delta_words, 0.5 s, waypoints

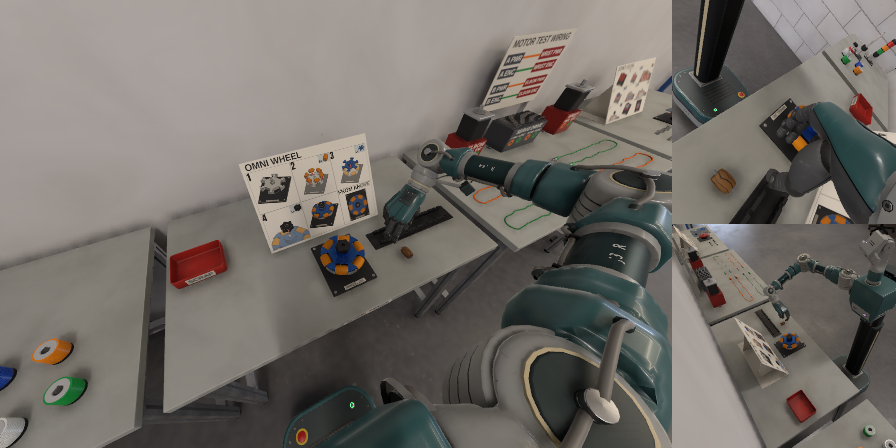R 182 509 404, 1 100 1, -73 1 -68, 45, tips 15 17 124, 24 77 125, 6 77 125, -10 39 65, -22 39 58. Base. Head -26 49. Camera 643, 0 76 65, 100 0 0

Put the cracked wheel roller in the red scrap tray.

R right 55 down 68 away 6 cw 16 open 1t500500500i500500500m500500500r500501500l500500501 B500500500
